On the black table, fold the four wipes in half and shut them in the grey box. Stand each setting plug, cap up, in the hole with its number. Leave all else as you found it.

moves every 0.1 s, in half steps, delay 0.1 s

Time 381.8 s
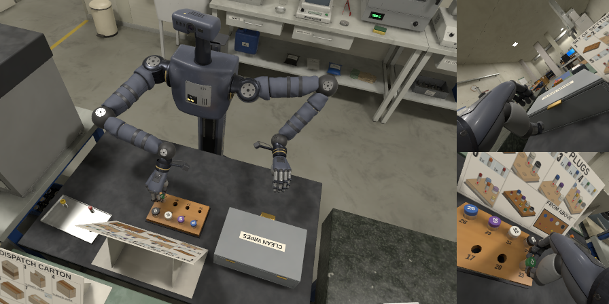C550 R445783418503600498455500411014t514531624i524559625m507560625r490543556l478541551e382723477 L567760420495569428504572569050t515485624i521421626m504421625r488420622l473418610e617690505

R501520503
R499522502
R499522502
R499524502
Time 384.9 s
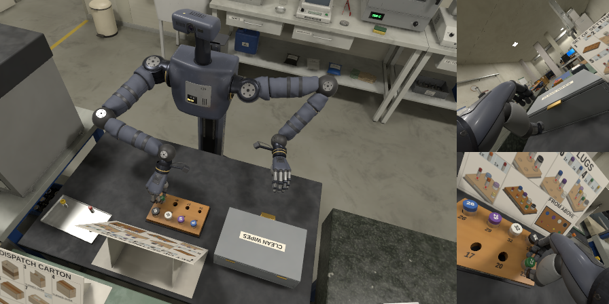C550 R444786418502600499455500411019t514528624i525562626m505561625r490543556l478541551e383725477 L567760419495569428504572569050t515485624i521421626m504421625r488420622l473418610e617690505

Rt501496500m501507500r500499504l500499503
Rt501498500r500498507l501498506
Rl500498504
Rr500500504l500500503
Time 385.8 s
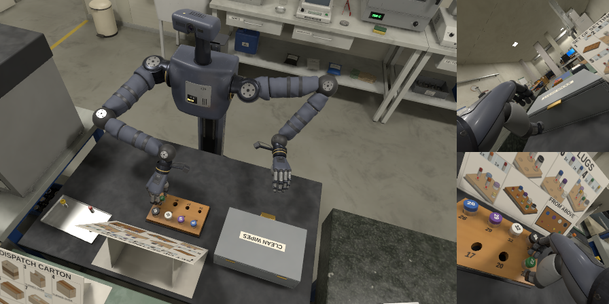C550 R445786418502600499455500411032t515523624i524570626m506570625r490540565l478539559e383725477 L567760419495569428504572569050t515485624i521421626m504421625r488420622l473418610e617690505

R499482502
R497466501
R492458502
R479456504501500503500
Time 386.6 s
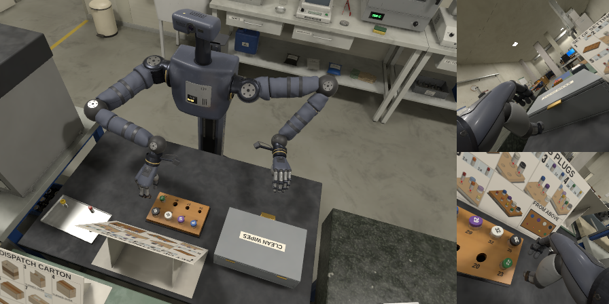C550 R432774420500600500454500411031t515523624i524569625m506570625r490540566l478539559e375717481 L567760419495569428504572569050t515485624i521421626m504421625r488420622l473418610e617690505

R415494483500508500500t501507499i499497499m500497499r500500499l501500499
R414496477500510500500t501515496i499493498m500493498r500500497l501500498
R413498479500510500500t502523493i499488497m500489496l501500497
R412498484500510500500t499494502i501504502m500503502r500500501l500500501
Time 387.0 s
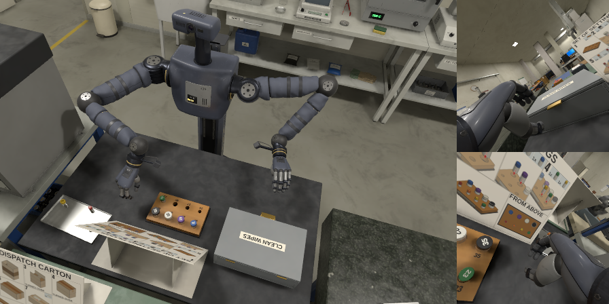C550 R413773416500600500448500414014t516535621i523564624m506564623r490540564l479539558e366715490 L567760419495569428504572569050t515485624i521421626m504421625r488420622l473418610e617690505

R410498491500508500500i501508502m500507503
R409500498499506502500
R407500501499506502500
R403500504500506500500
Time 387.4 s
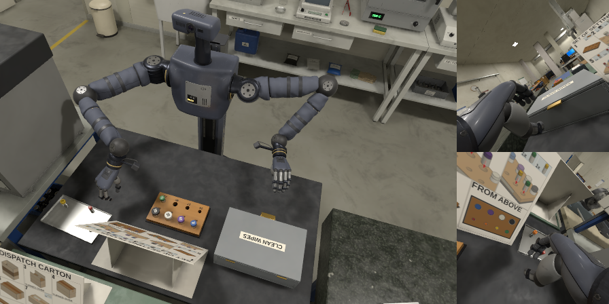C550 R393773414500600500444500417028t515526624i524569625m506569625r490540566l479539559e360714498 L567760419495569428504572569050t515485624i521421626m504421625r488420622l473418610e617690505

R402502505500506500500
R402502505500506500500
R404502506500504500500
R406502506500504500500
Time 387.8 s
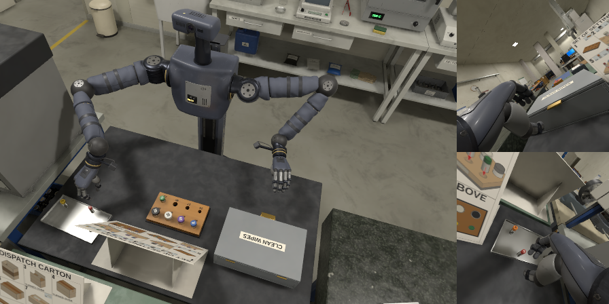C550 R372773415500600500440500420029t515525625i524569625m506569625r490540566l479539559e354713508 L567760419495569428504572569050t515485624i521421626m504421625r488420622l473418610e617690505

R410502503500504500500
R416504502499504502500
R425504498
R431504495500502500500
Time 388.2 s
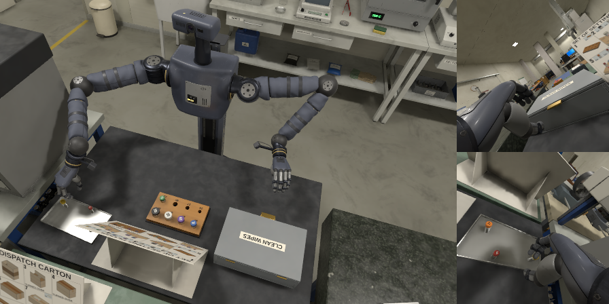C550 R352774416500600500438500421029t515525625i524569625m506569625r490540566l479539559e352713513 L567760419495569428504572569050t515485624i521421626m504421625r488420622l473418610e617690505

R443506490
R456510488
R469518486
R480526486
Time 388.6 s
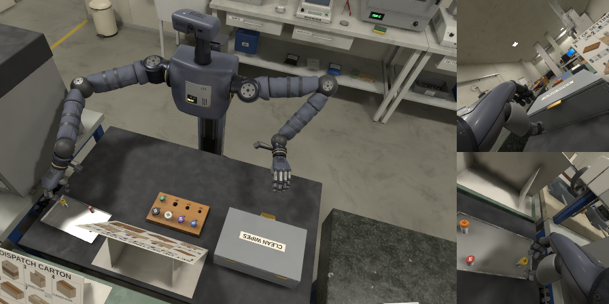C550 R341776414500600501438501422029t515525625i524569625m506569625r490540566l479539559e352714513 L567760419495569428504572569050t515485624i521421626m504421625r488420622l473418610e617690505

R492524490
R498520496
R500518500
R500518500
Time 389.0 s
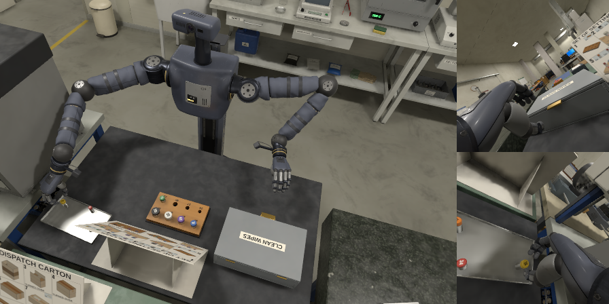C550 R339781412500600501438501422029t515525625i524569625m506569625r490540566l479539559e353716510 L567760419495569428504572569050t515485624i521421626m504421625r488420622l473418610e617690505

R500520500
R500520500
R500518500
R500514500
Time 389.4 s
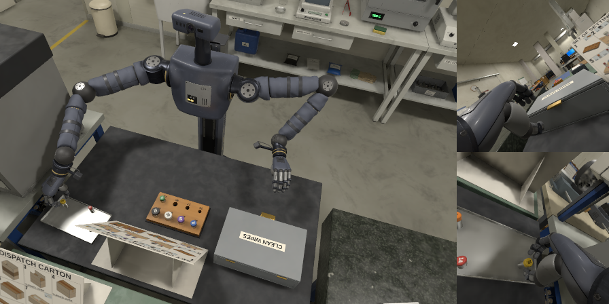C550 R339785412500600501438500422029t515525625i524569625m506569625r490540566l479539559e354718510 L567760419495569428504572569050t515485624i521421626m504421625r488420622l473418610e617690505

R500508500
R500504500
hold
hold
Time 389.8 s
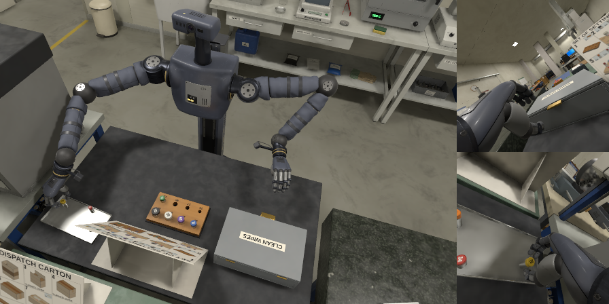C550 R339787412500600500438500422029t515525625i524569625m506569625r490540566l479539559e354719509 L567760419495569428504572569050t515485624i521421626m504421625r488420622l473418610e617690505

hold
Rt500507500i500496500m500495500
hold
Rt500506500i500496500m500495500
Rt500505500i500496500m500495500
Rt500505500i500496500m500495500
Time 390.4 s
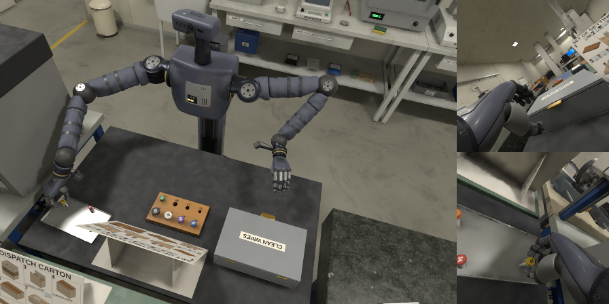C550 R339787412500600500438500422019t515531625i524565625m506564625r490540566l479539559e354719509 L567760419495569428504572569050t515485624i521421626m504421625r488420622l473418610e617690505

Rt500505500i500496500m500495500
Rt501505499i500498500m500497499
Rt502516494i499494498m500493496r500500498l500500498
Rt503526489i498489496m500489494r500500497
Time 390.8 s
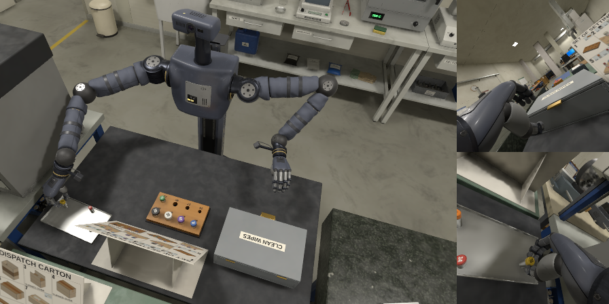C550 R339787412500600500438500422014t515533625i524563626m506560626r490540566l479539559e354719509 L567760419495569428504572569050t515485624i521421626m504421625r488420622l473418610e617690505

Rt503528488i497486495m499488494l501500497
Ri497484494m499487494r500500497
Rr500500497l501501498
Rl500500498
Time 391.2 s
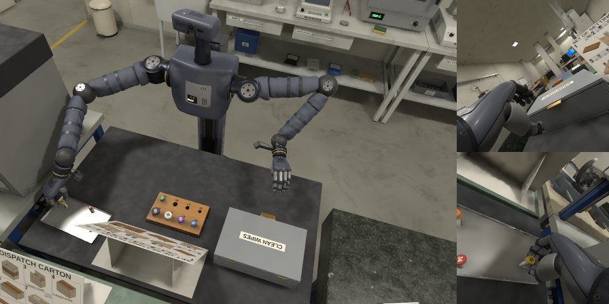C550 R339787412500600500438500422010t515536624i524563625m506559625r490540562l479539556e354719509 L567760419495569428504572569050t515485624i521421626m504421625r488420622l473418610e617690505

Rr500500497l500500498
hold
R500494500r500501497l500501498
R500480500
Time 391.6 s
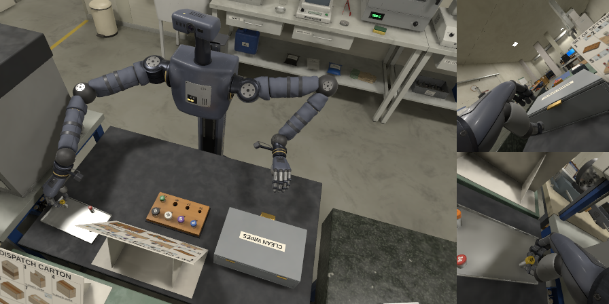C550 R339787412500600500438500422010t515536624i524563625m506559625r491540559l479540554e354719509 L567760419495569428504572569050t515485624i521421626m504421625r488420622l473418610e617690505

R500464500
R501454503r499501498l500501498
R503446506
R508444510
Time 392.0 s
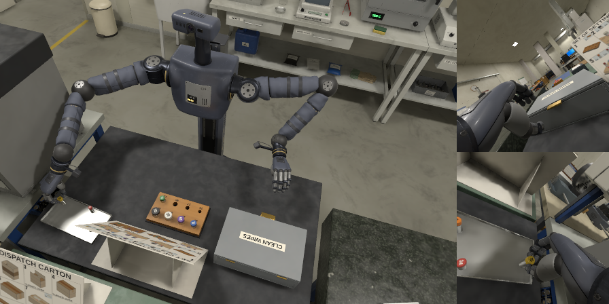C550 R339779412500600500438500422010t515536624i524563625m506559625r490542557l478541552e353716511 L567760419495569428504572569050t515485624i521421626m504421625r488420622l473418610e617690505

R518454513
R528476516
R542490515500498500500
R556494514
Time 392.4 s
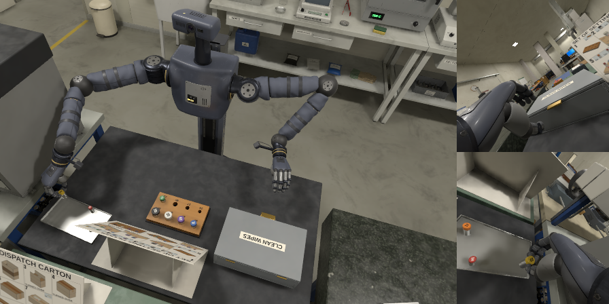C550 R344771415500600500438500422010t515536624i524563625m506559625r490542556l478541551e352713514 L567760419495569428504572569050t515485624i521421626m504421625r488420622l473418610e617690505

R571496514500496500500e498492503
R582496513500496500500
R591496511500496500500
R597496508500494500500
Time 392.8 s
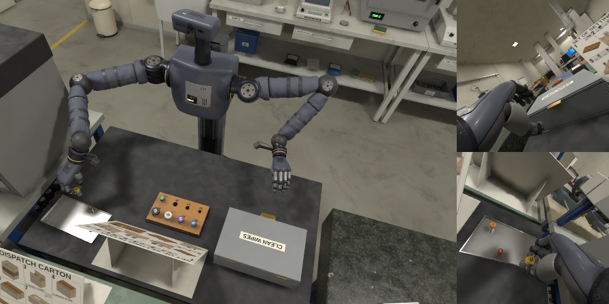C550 R360770418500600500440499420010t515536624i524563625m506559625r490542556l478541551e351712515 L567760419495569428504572569050t515485624i521421626m504421625r488420622l473418610e617690505

R600498507501494498500
R601498506501494498500
R600500503500494500500
R596500503500494500500
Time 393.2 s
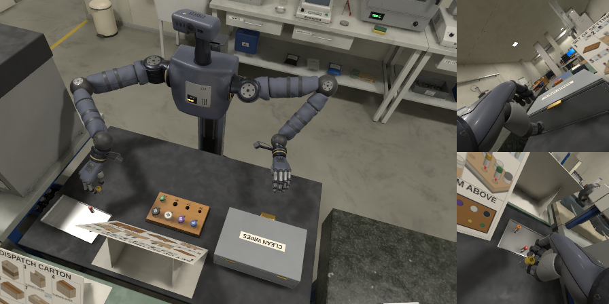C550 R382770420500600500443500418010t515536624i524563625m506559625r490542556l478541551e353713510 L567760419495569428504572569050t515485624i521421626m504421625r488420622l473418610e617690505

R590500501501494498500
R584498498501496498500
R583498497500496500500
R585500497500494500500e535500448
